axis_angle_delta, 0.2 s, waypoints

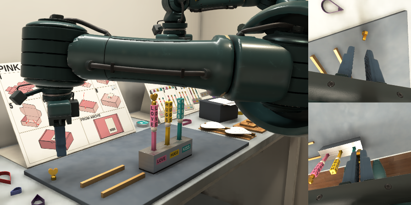R 471 -79 228, 0 0 -100, -3 -100 0, 5. L 542 257 90, 0 -1 -100, 86 -51 0, 21. Base. Camera -101 686 370, 63 -75 -22, -76 -65 1

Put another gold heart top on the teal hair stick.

right position: -3.5 2.6 0.4; rotation: -0.29 0.34 0.89 1.1; gripper: 0.0
left position: 1.4 1.4 -1.4; rotation: -0.02 -0.20 -0.98 3.6
base: 0.0 0.0 0.0
